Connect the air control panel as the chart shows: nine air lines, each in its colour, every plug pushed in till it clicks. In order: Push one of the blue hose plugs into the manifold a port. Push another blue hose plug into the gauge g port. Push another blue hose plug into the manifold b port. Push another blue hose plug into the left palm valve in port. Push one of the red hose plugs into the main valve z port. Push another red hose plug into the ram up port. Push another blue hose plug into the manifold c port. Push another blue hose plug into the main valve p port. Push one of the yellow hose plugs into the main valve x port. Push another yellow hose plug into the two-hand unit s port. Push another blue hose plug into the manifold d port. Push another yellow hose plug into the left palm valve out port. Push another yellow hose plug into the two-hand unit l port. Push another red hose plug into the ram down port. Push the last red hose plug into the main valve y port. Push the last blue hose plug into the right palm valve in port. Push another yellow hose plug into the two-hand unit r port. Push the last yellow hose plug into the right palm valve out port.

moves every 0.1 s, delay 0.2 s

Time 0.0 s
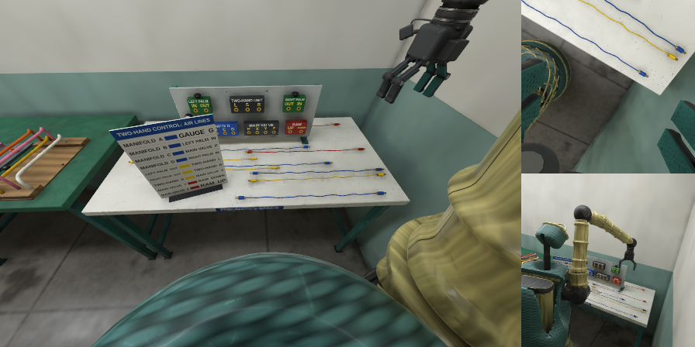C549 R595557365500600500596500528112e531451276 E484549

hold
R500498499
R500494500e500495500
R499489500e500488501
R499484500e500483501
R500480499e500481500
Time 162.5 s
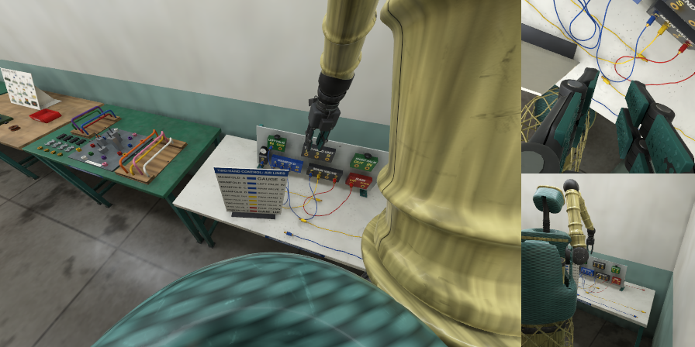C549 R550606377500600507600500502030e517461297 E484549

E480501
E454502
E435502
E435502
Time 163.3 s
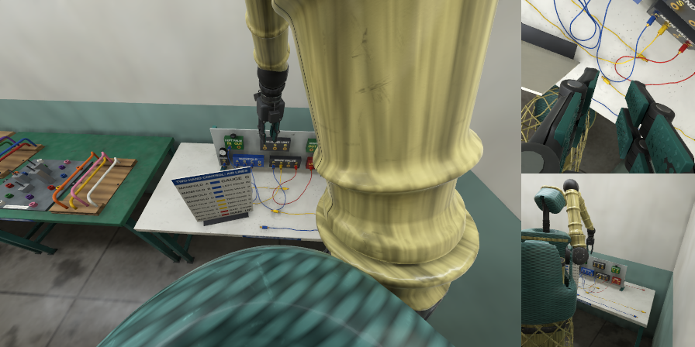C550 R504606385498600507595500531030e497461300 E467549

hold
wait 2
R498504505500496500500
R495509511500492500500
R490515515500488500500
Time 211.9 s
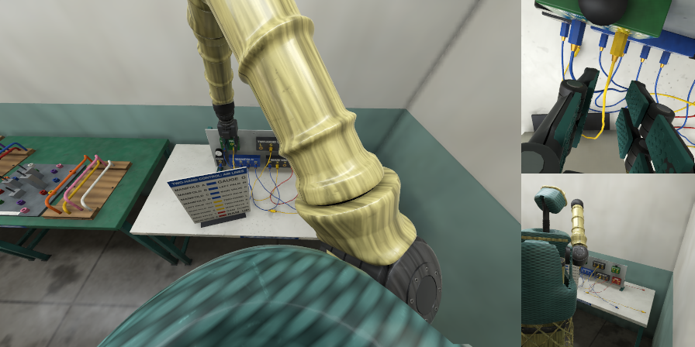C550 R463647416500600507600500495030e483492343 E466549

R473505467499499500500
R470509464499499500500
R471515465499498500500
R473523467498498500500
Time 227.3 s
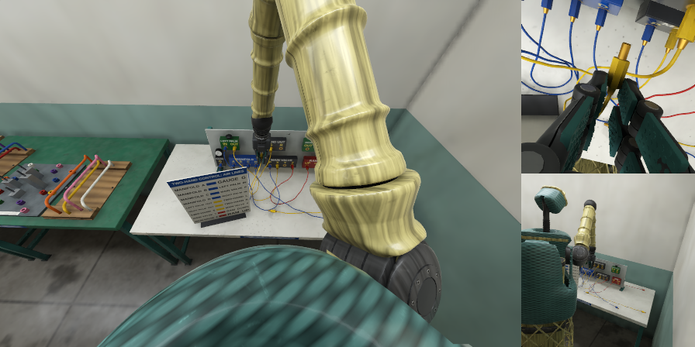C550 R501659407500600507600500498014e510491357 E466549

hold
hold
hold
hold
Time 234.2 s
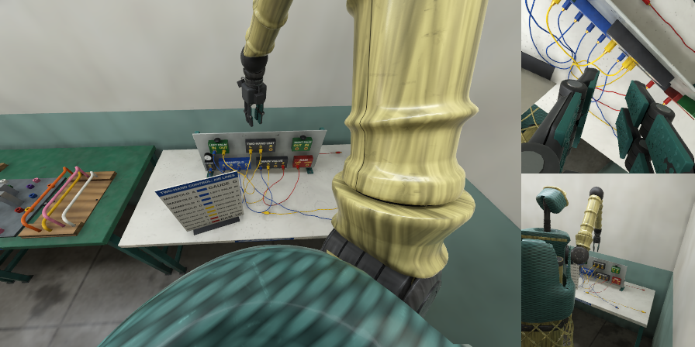C550 R493606415497600506588500548030e531466332 E466549

R500500500 B531499439
B530499439
B527499443
B524500451
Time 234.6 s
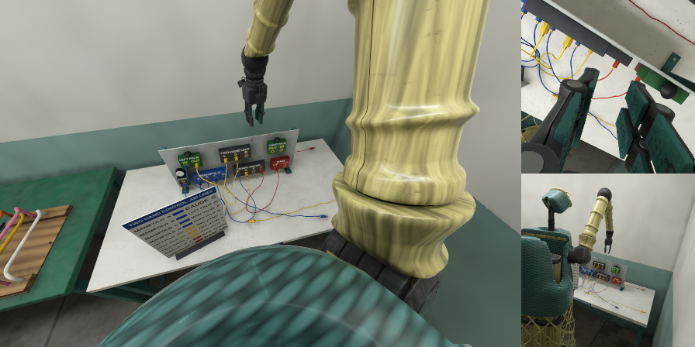C550 R493606415497600506588500548030e531466332 E466549

B519500461
B513500471
R498499498 B507501483
R498499498
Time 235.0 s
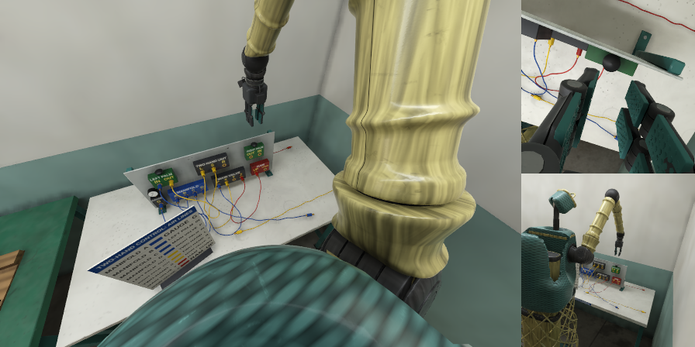C550 R493606415496600506588500548030e530466331 E466549

hold
hold
hold
hold
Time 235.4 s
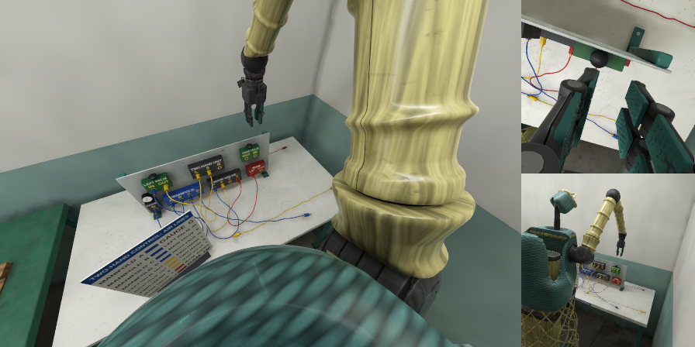C550 R493606415497600506588500548030e529466332 E466549

hold
hold
R499499499
hold
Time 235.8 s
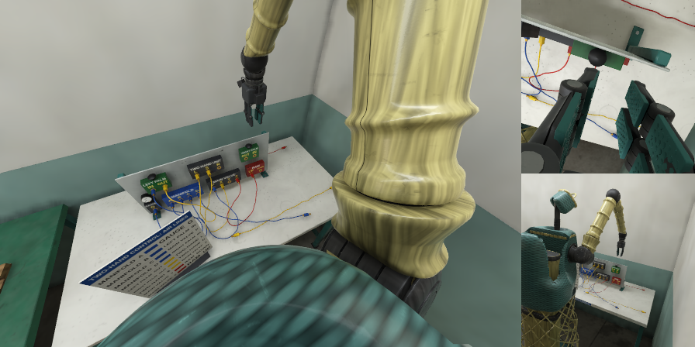C550 R493606415497600506588500548030e528466331 E466549

hold
B500500500 E509502
E532508
E562515
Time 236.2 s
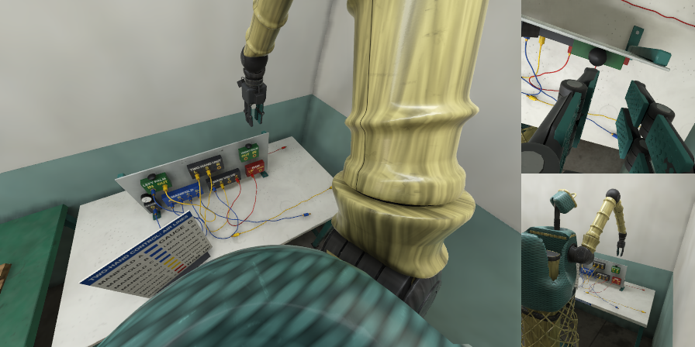C550 R494606415497600506588500548030e529466331 E467550

E582519
E582519
E560514
hold
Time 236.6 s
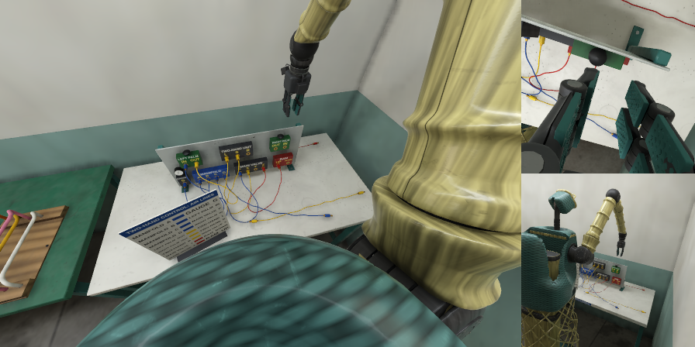C554 R549605410499600507598500520030e558465319 E484554

hold
hold
hold
hold
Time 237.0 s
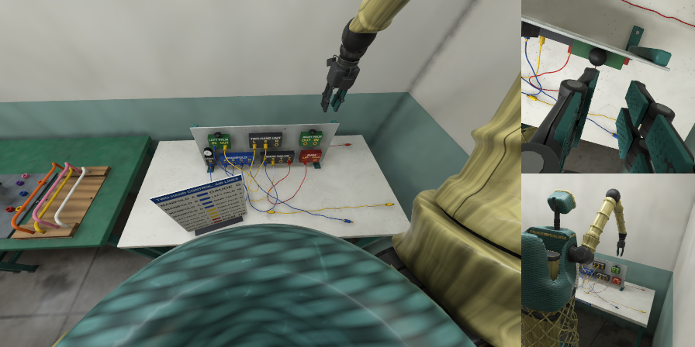C555 R569604403499600507600500508030e567464312 E490555

hold
R504507503500503500500
R511515508500507500500
R521520516500510500500
R530521523500513500500
R536515527500515500500
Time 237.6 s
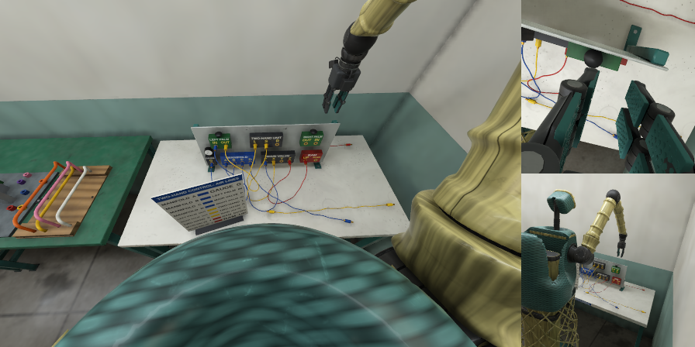C555 R572609406500600507600500501030e568468318 E490555

R539507529500515500500
R539502530501516500500
R540501530501516499500
R540502530500515499500
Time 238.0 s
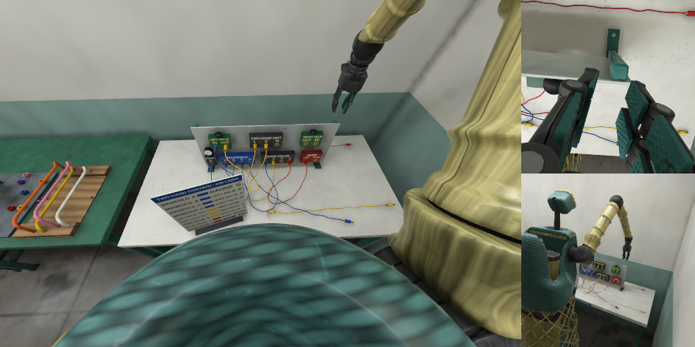C555 R588614418501600506598501479030e572477329 E490555

R539506530500516499500
R537514528501516499500
R533521526501515500500
R529530522501515500500
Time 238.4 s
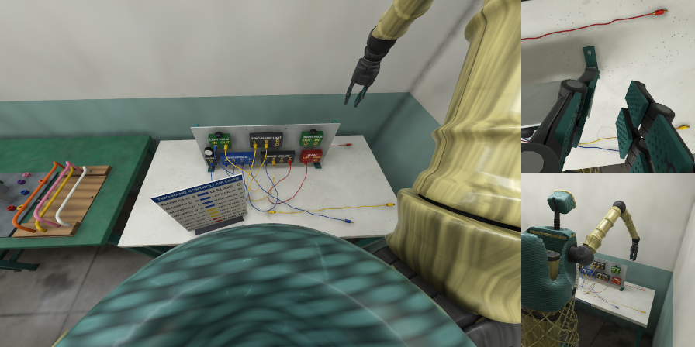C555 R606616432503600505589500455030e575487339 E490555

R524539518501515499500
R519544515501515499500
R516545513501516499500
R515545511501516499500
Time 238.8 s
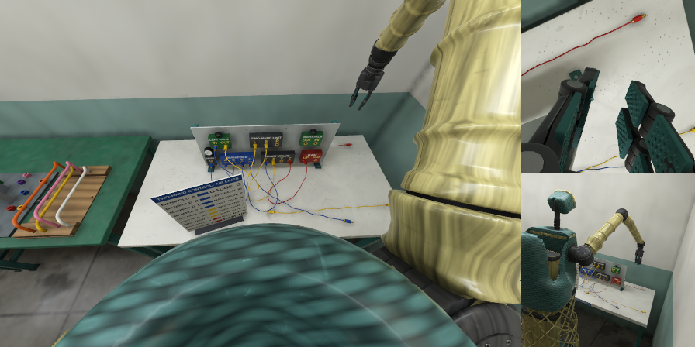C555 R618631441504600505577500436030e578504352 E490555

R515546511501516500500
R516546512501516500500
R516547512500515500500
R515547512500515500500
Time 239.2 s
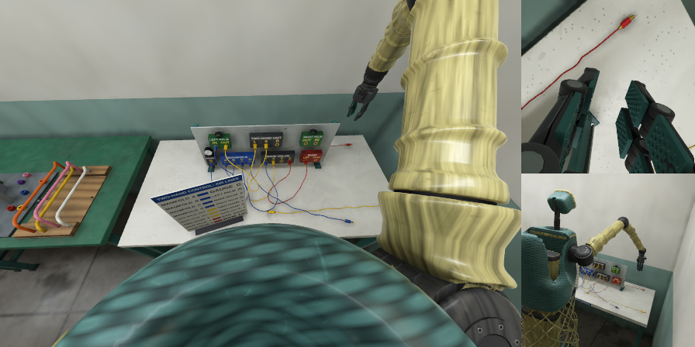C555 R626652447505600504558500419030e580522362 E490555

R515546512501516499500
R515546512502516499500
R514546511501515500500
R514544510501515500500
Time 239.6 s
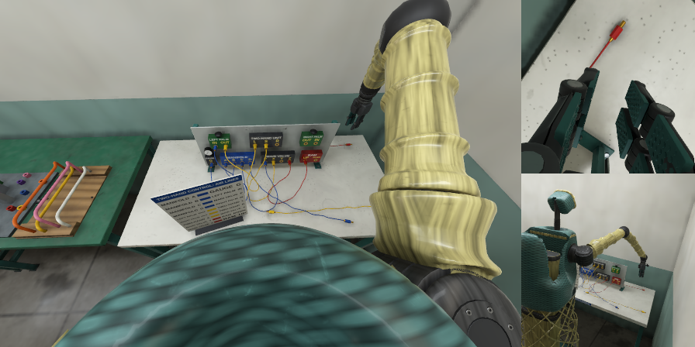C555 R633673453506600502537499407030e583545369 E490555

R513542510501514500500
R510536508501512500500
R507529506501509499500
R503520503501506499500
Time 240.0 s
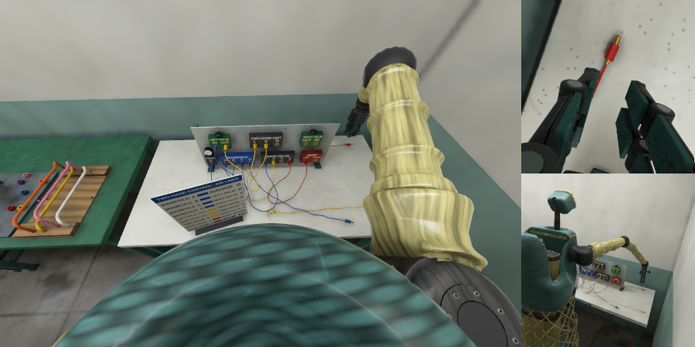C555 R640692457506600500516499401030e586568372 E490555

R500512501501503500500
R499505500
hold
hold
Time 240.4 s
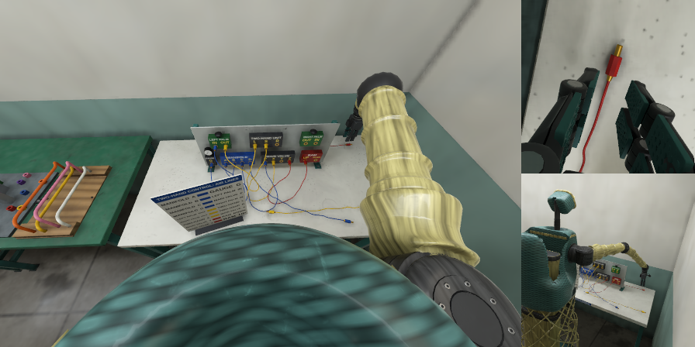C555 R641700459507600500508499400030e588576372 E490555

hold
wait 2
R499498500
hold
hold
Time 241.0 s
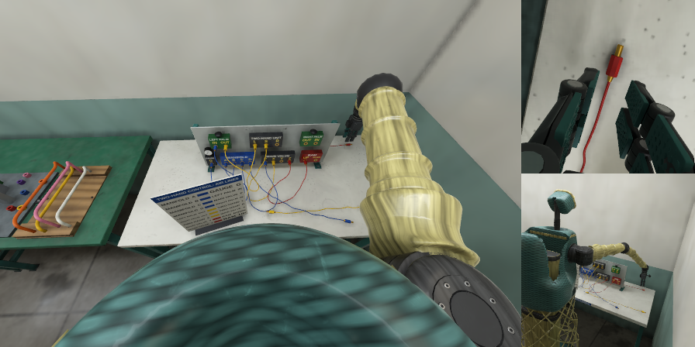C555 R641700459507600500508500400030e587576372 E490555

R499499499
hold
R499500499
R500507499
R500514499
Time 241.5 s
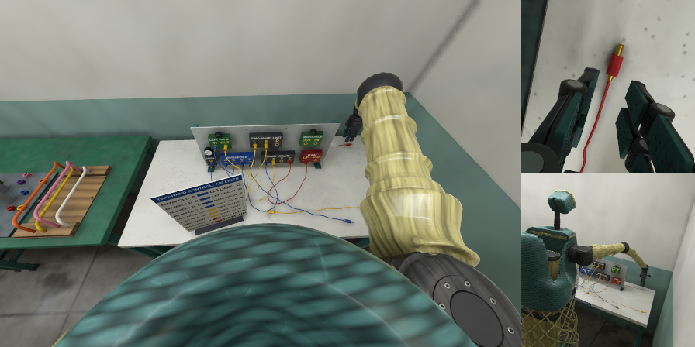C555 R641700459507600500508500400030e587576372 E490555

R501520498
R501522499
R500520499
R499515499501501500500
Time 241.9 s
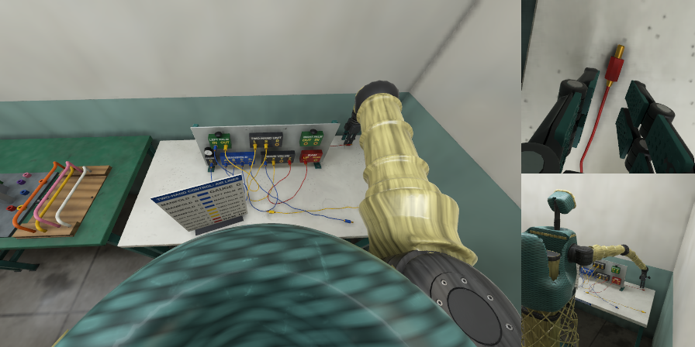C555 R642709458507600500508499400030e589584371 E490555

R499510499
R500507499
R500503500
hold
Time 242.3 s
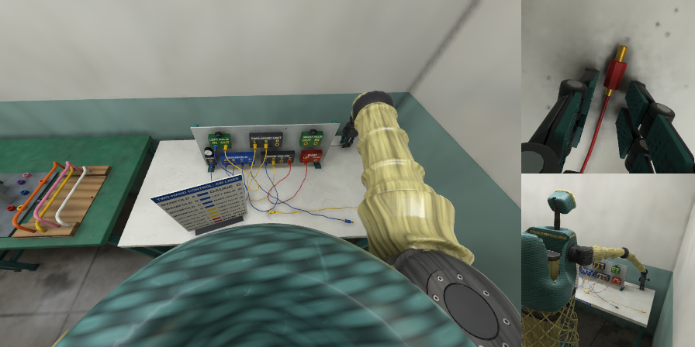C555 R642714458507600500507500400030e589589371 E490555

hold
R499498499500500500470
hold
hold
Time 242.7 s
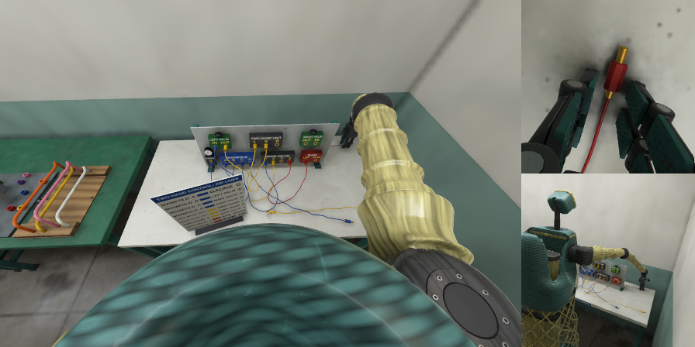C555 R642714458507600500507500400027e589589371 E490555

hold
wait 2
R499490498
R498480495500499500500
R495473485500494500500
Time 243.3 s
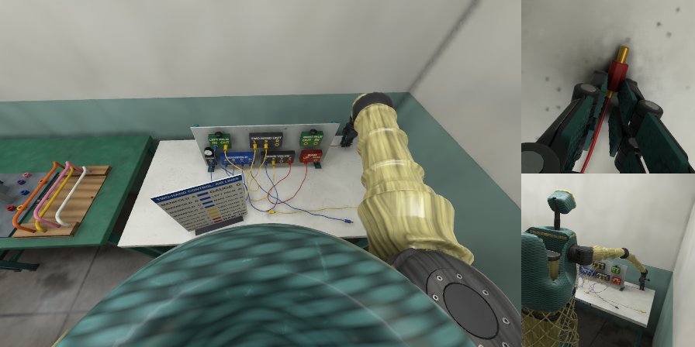C555 R642714458507600500507500400014e589587371 E490555

R492473473500489499500
R489477465499486499500
R488484461498484500500
R488489460499482500500
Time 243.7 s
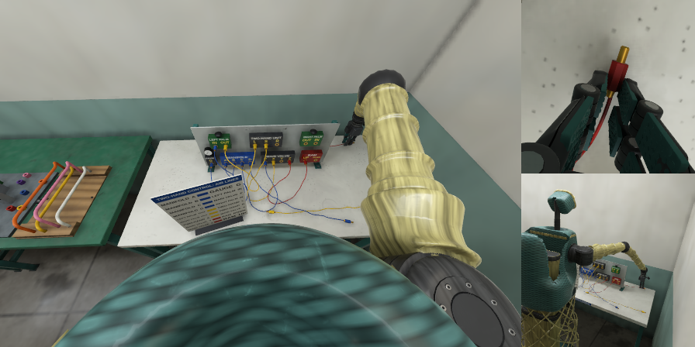C555 R639703450507600503519501402014e587564371 E490555

R487491460499482500500
R486490459499482500500
R484490460499482500500
R481490462499482500500
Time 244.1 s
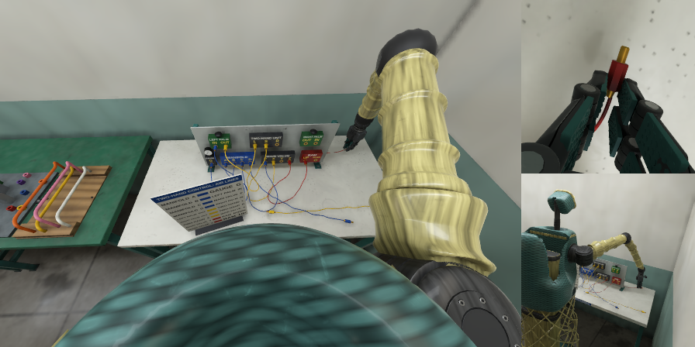C555 R634698432507600504544501410014e590544367 E490555

R479490463498482500500
R476490466499483500500
R472490469499483500500
R469490471499482500500
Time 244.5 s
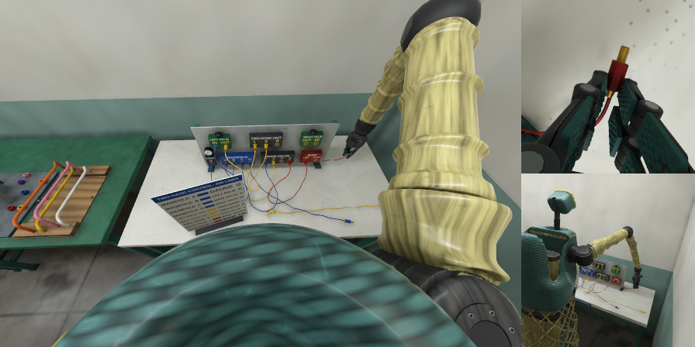C555 R625694416506600505567500426014e593530362 E490555

R467490473499482501500
R466491474499482501500
R467491474499482500500
R467491475500483500500
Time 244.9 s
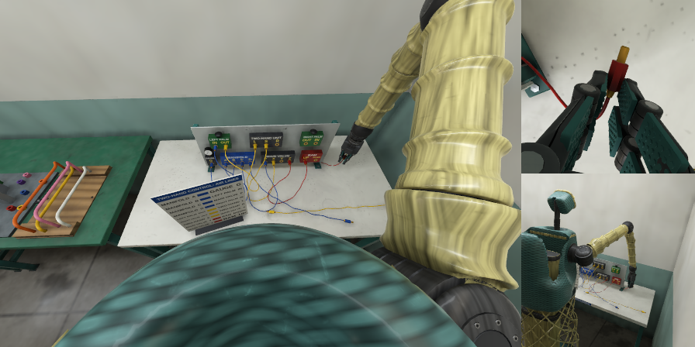C555 R612690403504600506585500447014e591520358 E490555

R466491475500483500500
R465491475499482500500
R465491475499482500500
R467495476499483500500
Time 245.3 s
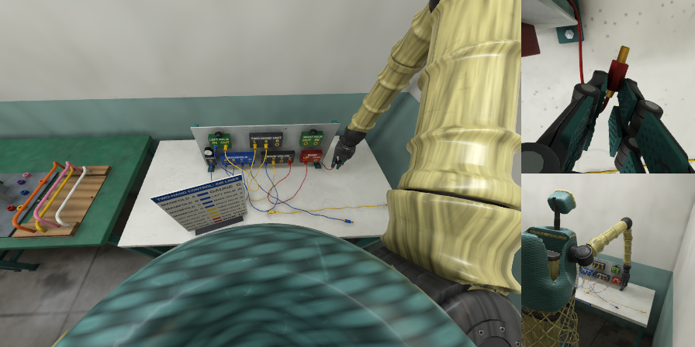C555 R597686392502600507596500472014e586512355 E490555

R469500478500484501500
R475509486500487501500
R484515493499490500500
R493516498499494500500
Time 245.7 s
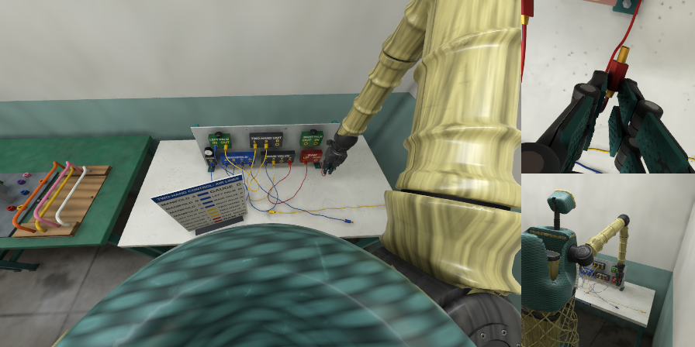C555 R583685382500600507600500498014e580510356 E490555

R498512501
R500506500
hold
hold
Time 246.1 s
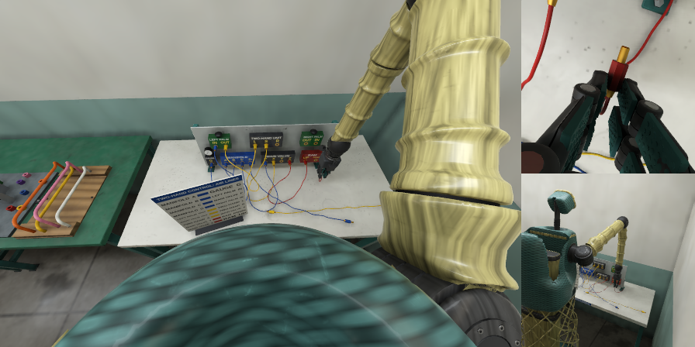C555 R580691381500600506600500505014e579515358 E490555

hold
R497499509
R494499517
R494499519
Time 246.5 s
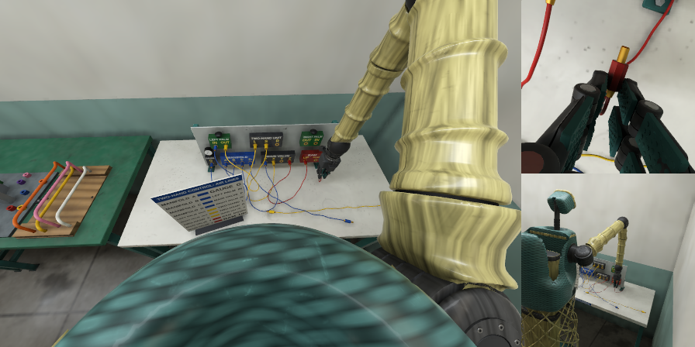C555 R580691381500600506600500505014e578515359 E490555

R495499518
R497498515501500500500
R498499511
R499500509
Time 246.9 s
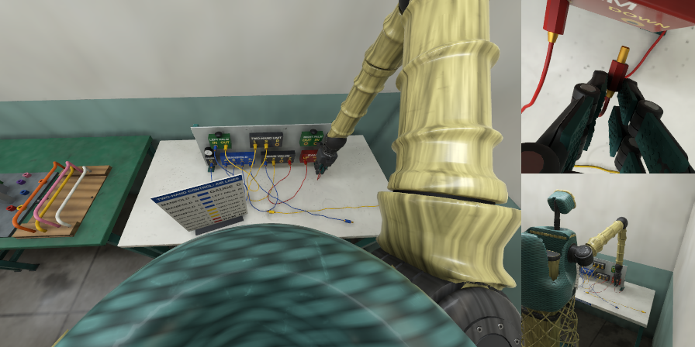C555 R578691390500600506600500505014e576516360 E490555

R499500508
R499499507
R499499506
hold
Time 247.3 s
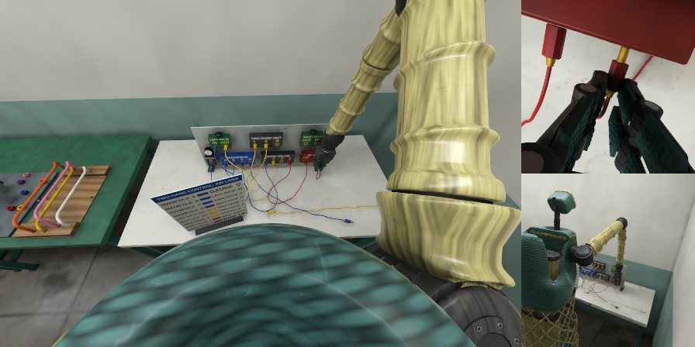C555 R577691393500600506600500504014e576517360 E490555

hold
R500500505505500500500
R500500506508500501500
R500499506506500501500
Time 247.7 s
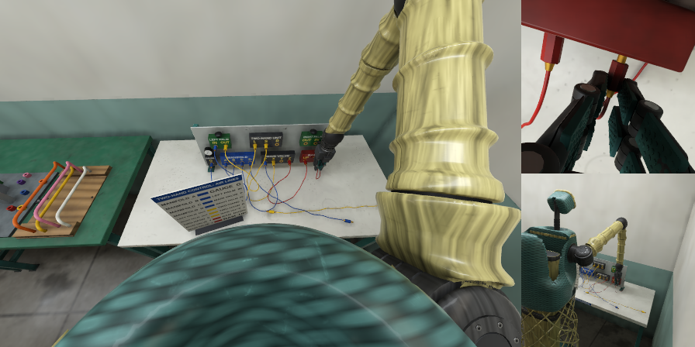C555 R577691394500600507600500504014e576517360 E490555

R499497508
R499497511
R499498512
R499498511
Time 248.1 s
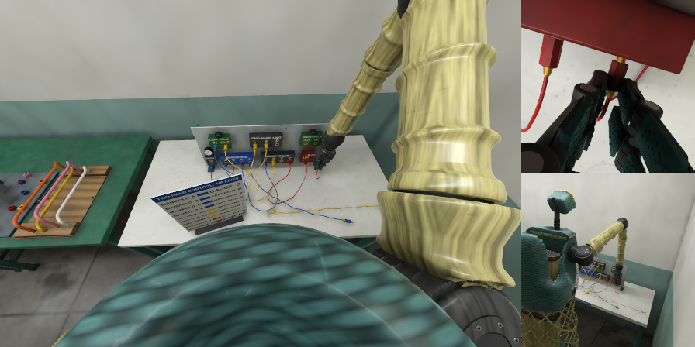C555 R577691395499599511600500504014e577517361 E490555

hold
R499498504
R499498501
R499498499
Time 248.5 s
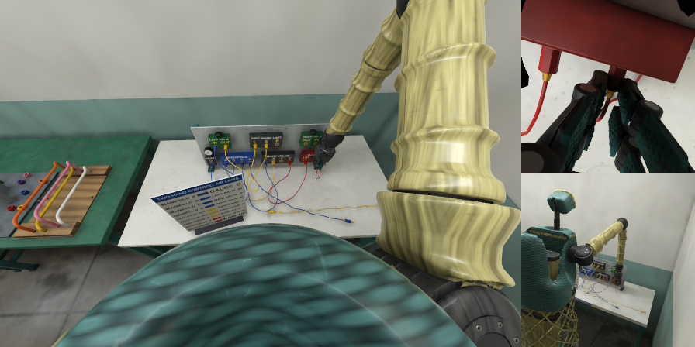C555 R577691397499599511600500504014e577517361 E490555

R499498498502499500500
R499498498
R499498498
hold
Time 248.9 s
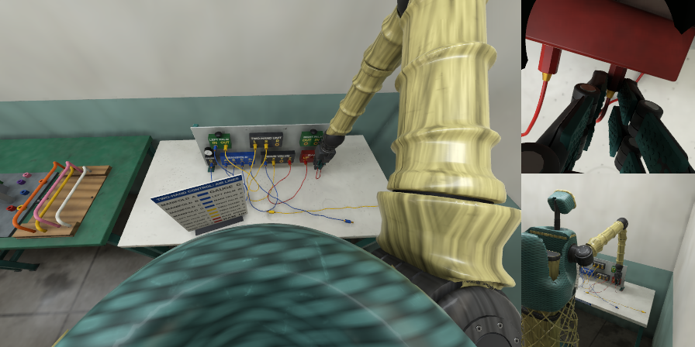C555 R577691396499599513600500504014e577517360 E490555

hold
R499498498501500500516
hold
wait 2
R501495497
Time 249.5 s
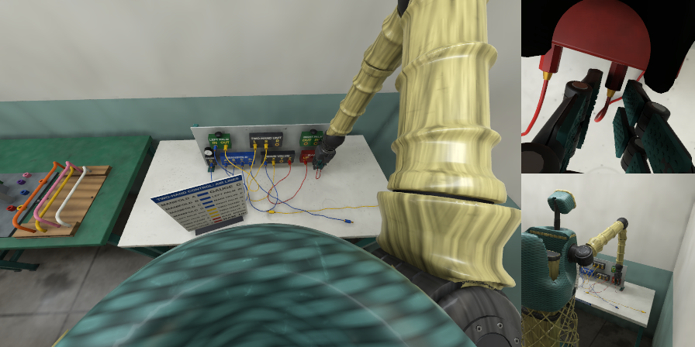C555 R577691396499599514600500504030e577517360 E490555

R502487493
R512482491500498500500
R526482491499494500500
R540488493499491500500
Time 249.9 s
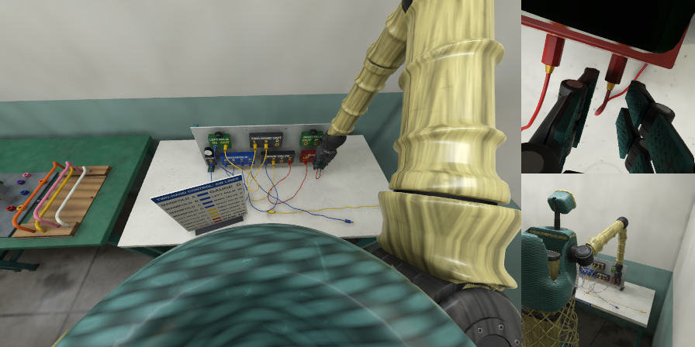C555 R579687393499599514600500505030e580512356 E490555

R550497497499488500500
R551503505499486500500
R549504514499486500500
R539504526500486499500
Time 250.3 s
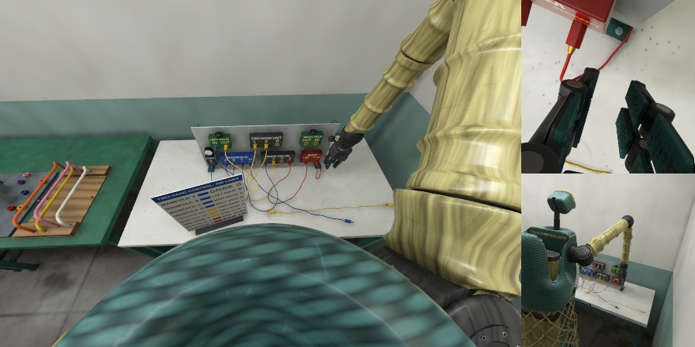C555 R597683392497599512598500521030e602512349 E490555

R525504539500486499500
R512504548500486499500
R503504552500486499500
R498503553500486499500
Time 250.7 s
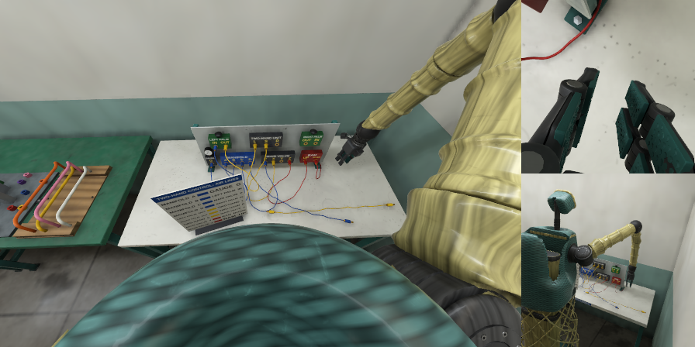C555 R612685406495599511591500542030e617522347 E490555

R497503553500486500500
R496503553500485500500
R496503553500485500500
R491504552501486500500
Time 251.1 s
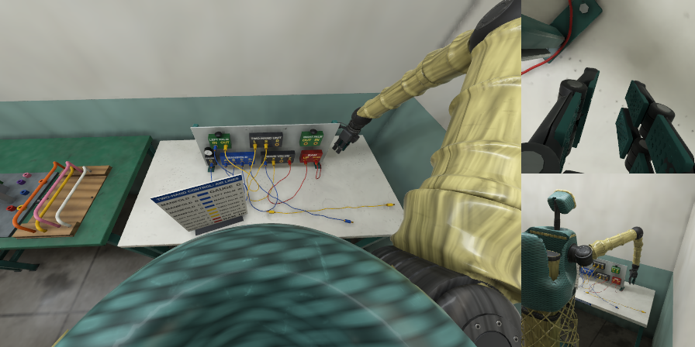C555 R612687429493599508579501561030e619536352 E490555

R482504548501486499500
R469504537501486499500
R456504522501487500500
R448504507501486500500
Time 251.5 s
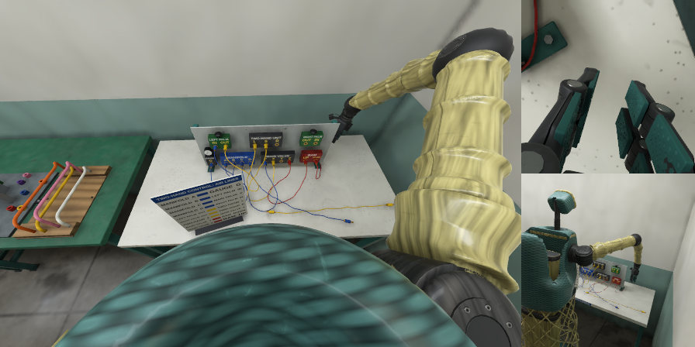C555 R607689451492600506564501577030e612551360 E490555

R446503497501486499500
R445503492501486499500
R445503491500485500500
R446503491500485500500
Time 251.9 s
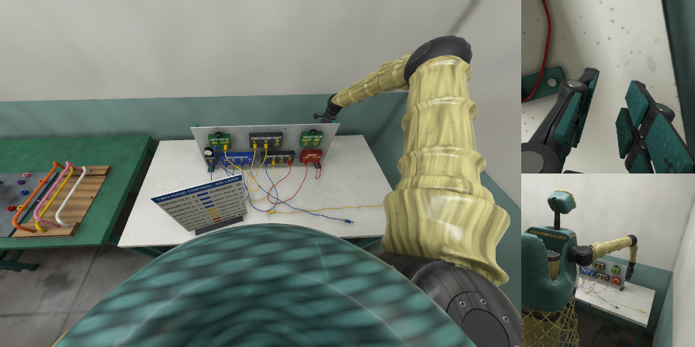C555 R585691454492600504546500589030e601550365 E490555

R447503491500486499500
R446503491500486500500
R446503491499486500500
R447503491499486499500
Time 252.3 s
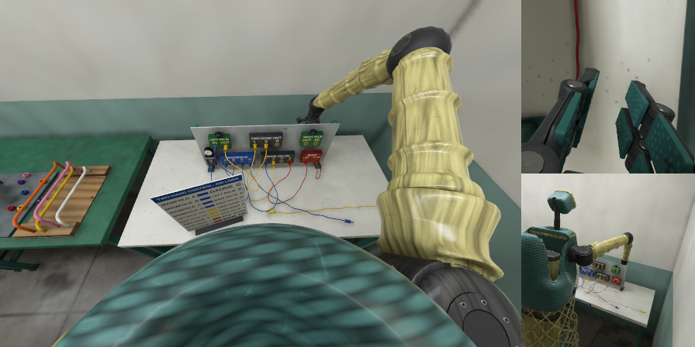C555 R561693450492600503525499597030e589549368 E490555

R447503492500485499500
R447504492500486500500
R449504491500486500500
R455506492500487500500
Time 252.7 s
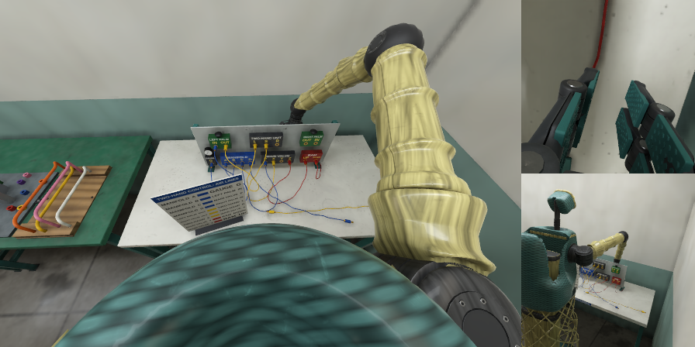C555 R538694446493600500502500600030e576549372 E490555

R462508494500490500500e481509504
R474509496500493500500
R487509498500496500500
R495508498
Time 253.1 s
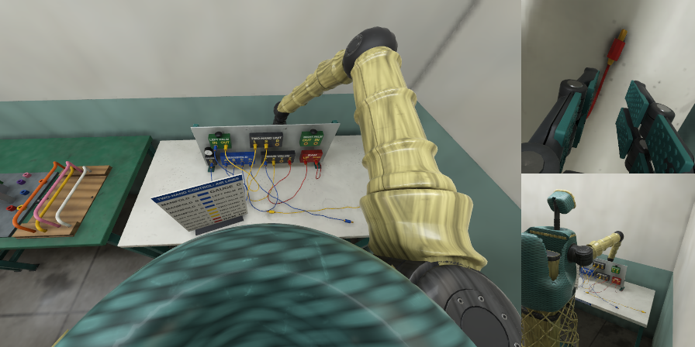C555 R519698443494600499485500599030e566553374 E490555

hold
hold
hold
R500507500500499500500
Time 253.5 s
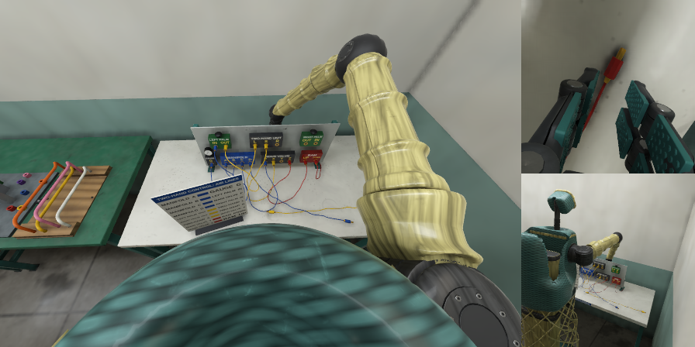C555 R517700442494600499482500598030e565554374 E490555

R500515500
R500521500500499500500
R500521500
R500519499
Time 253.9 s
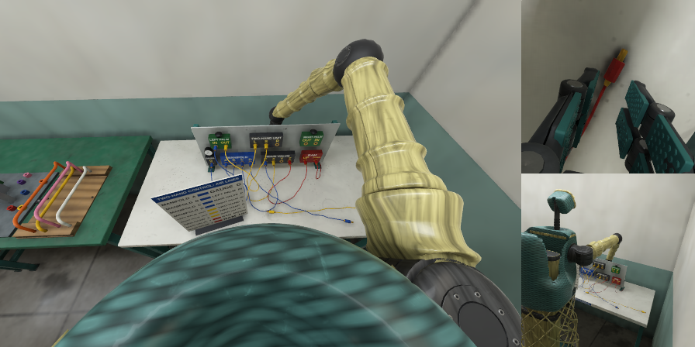C555 R517706442494600498481500598030e564559375 E490555

R500515499
R500510500
R500507500
R500503500501499500500
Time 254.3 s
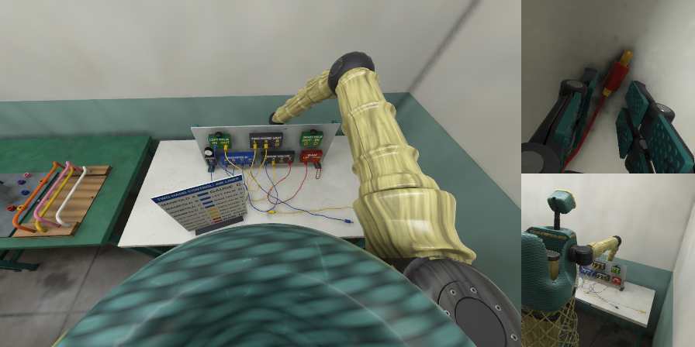C555 R517713442493600498481501598030e563565376 E490555

hold
hold
R499500500500500500470
hold
